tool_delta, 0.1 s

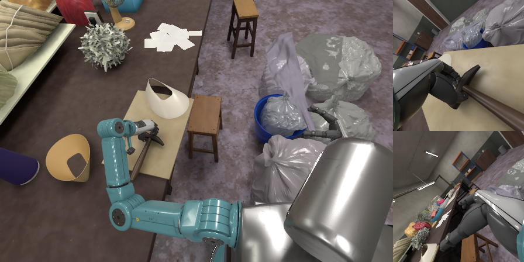R 367 609 374, -90 -3 44, 44 3 90, 96, tips 15 -12 123, 21 106 124, 4 106 125. L -252 746 403, -9 99 6, -71 -3 -71, 28, tips 15 -26 124, 21 -72 125, 4 -66 125. Camera 785, -5 87 49, 100 6 0

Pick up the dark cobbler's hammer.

R500500500 L501501480500500500485t503476492i499516496m500507497
